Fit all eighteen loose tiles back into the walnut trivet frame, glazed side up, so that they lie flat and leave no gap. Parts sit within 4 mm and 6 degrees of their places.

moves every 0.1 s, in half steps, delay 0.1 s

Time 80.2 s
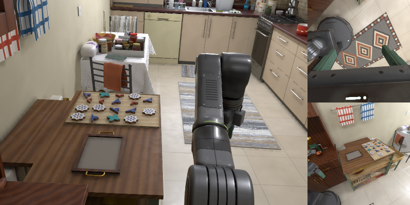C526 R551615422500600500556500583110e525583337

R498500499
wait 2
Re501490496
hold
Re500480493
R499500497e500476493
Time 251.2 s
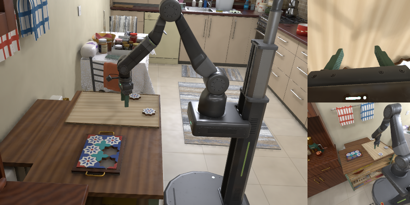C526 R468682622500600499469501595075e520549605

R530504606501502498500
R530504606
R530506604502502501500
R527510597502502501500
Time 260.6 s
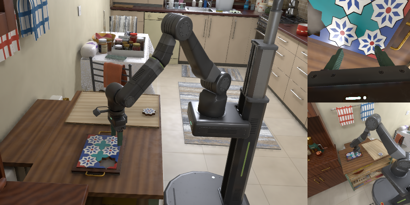C526 R467683532500600500457500590075e526555557

R543492595500492500500
R543494595500492500500
R543494595502492501500
R541496597503494499500
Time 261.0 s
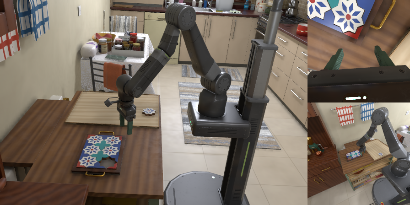C526 R476682552499600499451500587075e530548567

R543496595501494498500
R543498595500492500500
R543500595500492500500
R543502595500492500500
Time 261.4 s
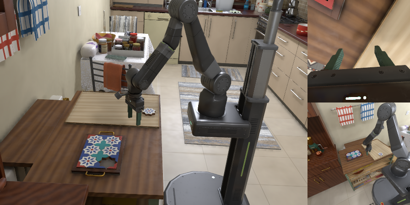C526 R485682573500600500446500584075e533543578

R543502595502492501500
R543502595503492499500
R543504595501494498500
R540508591500494500500
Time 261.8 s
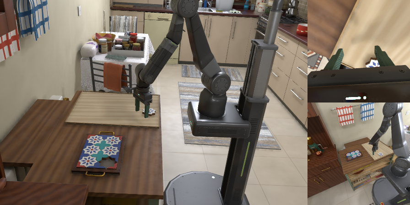C526 R494682593500600500441500581075e534540588

R536510586502492501500
R530514568503492499500
R521516548503494499500
R512510525500496500500
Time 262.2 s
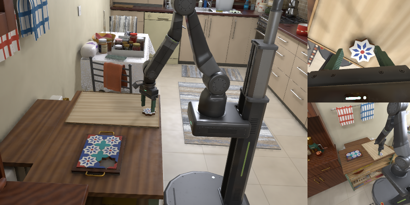C526 R501685610500600500437500578075e532541596

R504502508500498500500
hold
R501500498
hold
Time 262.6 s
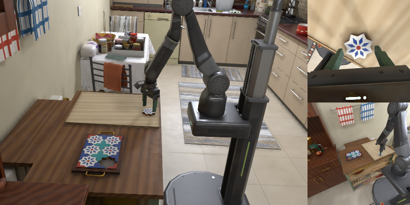C526 R501686612500600500436500577075e532541597

hold
R501500498
hold
R501500498
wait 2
